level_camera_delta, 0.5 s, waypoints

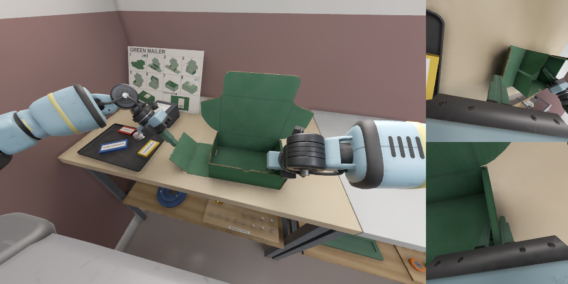R 229 411 290, 17 88 45, 98 -9 -18, 14. L -144 374 372, 58 81 -10, 80 -59 -16, 0. Base. Head 12 45. Camera 436, 0 71 71, 100 0 0

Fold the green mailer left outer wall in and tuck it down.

R500510502503502496498 L534520494497501488539 B500500500
